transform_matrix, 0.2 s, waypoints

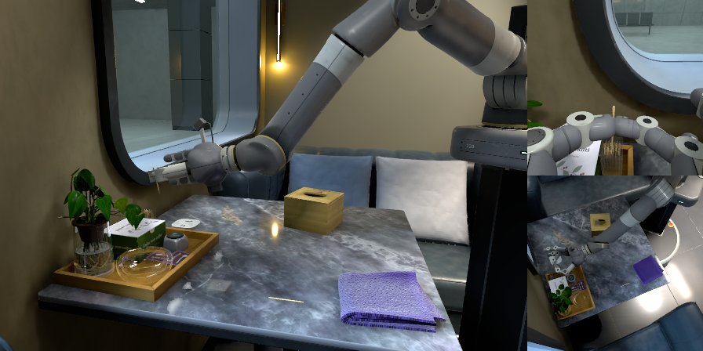R 788 -413 163, 71 -67 -24, -70 -72 -6, 0, tips 0 -11 157, 30 94 176, 0 6 160, -30 94 177. Camera 1035 456 354, -52 -83 -21, -85 53 1
matrix: 0.127 -0.695 0.708 0.788 -0.209 -0.716 -0.666 -0.413 0.970 -0.063 -0.236 0.163; gripper: 0.000; thumb: 0.000 -0.011 0.157; index: 0.030 0.094 0.176; middle: 0.000 0.006 0.160; ring: -0.030 0.094 0.177

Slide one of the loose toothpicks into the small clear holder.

matrix: 0.110 -0.694 0.711 0.808 -0.198 -0.717 -0.668 -0.434 0.974 -0.067 -0.217 0.152; thumb: 0.000 -0.006 0.154; middle: 0.000 -0.003 0.154
